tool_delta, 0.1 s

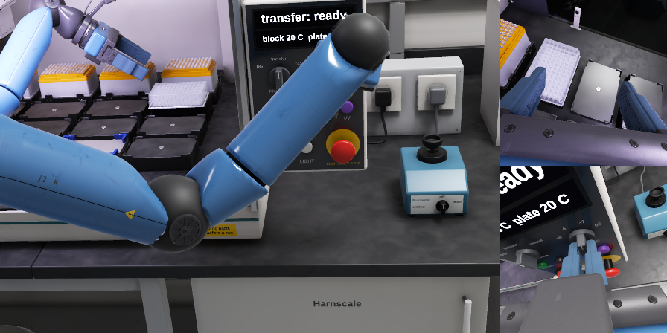R 105 408 1101, -5 53 85, 96 26 -10, 10. L -272 496 1527, 78 62 6, 7 0 -100, 94. Camera 655, -4 44 90, 100 8 0

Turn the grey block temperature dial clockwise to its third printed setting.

R501501499506500510490 L500500500
